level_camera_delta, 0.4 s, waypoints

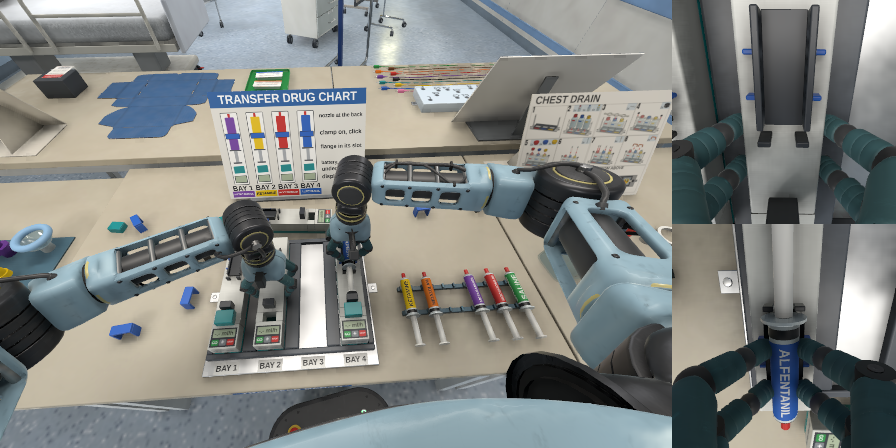R 29 528 328, 0 100 0, -100 0 -6, 14, tips 19 -15 130, 19 16 130, -19 16 130, -19 -14 130. L -144 559 254, 0 100 0, 100 1 6, 50, tips 19 33 131, 19 -33 131, -19 -33 131, -19 33 131. Base. Camera 611, 0 79 61, 100 0 0

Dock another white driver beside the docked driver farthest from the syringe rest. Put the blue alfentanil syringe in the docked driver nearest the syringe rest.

R501496500500500500510t500494500i500506500m500506500r500494500 L500495500500500500510t500506500i500494500m500494500r500506500 B500500500
